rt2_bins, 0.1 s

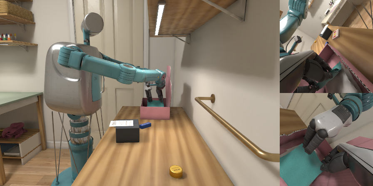R 576 105 97, 19 3 -98, 0 100 3, 0, tips 15 38 126, 22 52 126, 4 50 126. L 494 106 98, 19 -3 -98, -1 100 -3, 0, tips 15 -36 125, 22 -52 126, 4 -51 127. Base. Camera 497 -1094 378, -6 98 -19, 100 6 0

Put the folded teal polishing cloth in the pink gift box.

0 128 134 123 128 128 128 255 128 128 128 128 128 128 128 128 128 128 134 123 128 128 128 255 128 128 128 128 128 128 128 128 128 128 128 128
